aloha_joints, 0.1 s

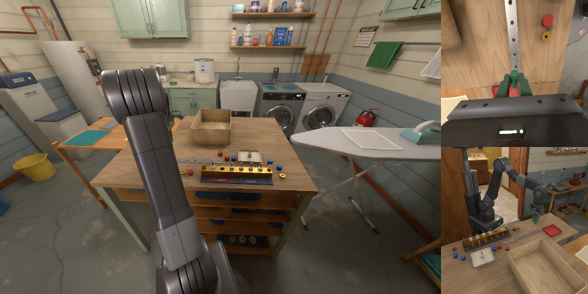R joints -6 33 66 0 81 -61, 607 -6 992, -1 0 -100, -92 39 0, 19. Torso joints 357. Base. Camera -86 -30 1415, 76 -28 -58, -35 -94 0
[-0.109, 0.584, 1.149, -0.003, 1.413, -1.059, 0.17, 0.357, 0.000, 0.000, 0.000]

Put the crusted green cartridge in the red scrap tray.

[-0.165, 0.665, 1.021, 0.000, 1.457, -1.004, 0.00, 0.357, 0.000, 0.000, 0.000]
